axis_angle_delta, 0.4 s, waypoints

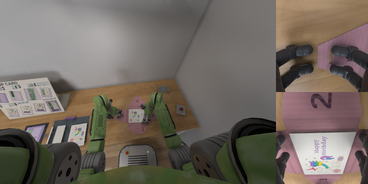R 384 -65 19, 0 26 -97, -100 0 0, 126, tips 18 -72 146, 18 73 147, -18 72 146, -18 -72 146. L 386 169 1, 0 -17 -99, -1 -99 17, 27, tips 18 22 131, 18 -22 130, -18 -22 130, -18 22 130. Base. Head -2 55. Camera 103 -3 742, 57 -3 -82, -4 -100 0

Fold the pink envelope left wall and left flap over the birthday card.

right position: -0.1 0.0 -0.3; rotation: 0.64 -0.68 -0.37 0.2; gripper: 12.5; thumb: 0.0 0.1 0.1; index: 0.0 -0.3 0.0; middle: 0.0 0.0 0.0; ring: 0.0 0.0 0.0
left position: 0.0 -1.2 -0.2; rotation: -0.84 0.53 -0.14 0.4; gripper: 2.9; thumb: 0.0 0.1 0.0; index: 0.0 -0.1 0.1; middle: 0.0 0.0 0.1; ring: 0.0 0.0 0.0
base: 0.0 0.0 0.0
head: 0.0 -0.1
